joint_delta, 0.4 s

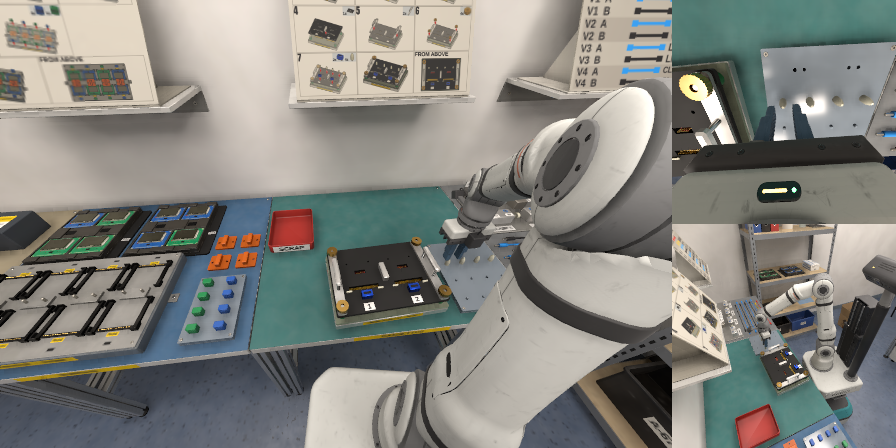R joints 22 5 122 0 53 -34, 423 -147 59, 0 0 -100, 21 -98 0, 24. Torso joints 312. Base. Camera 6 155 549, 73 4 -68, 6 -100 0

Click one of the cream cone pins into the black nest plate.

R496522520500459504500 B500500500
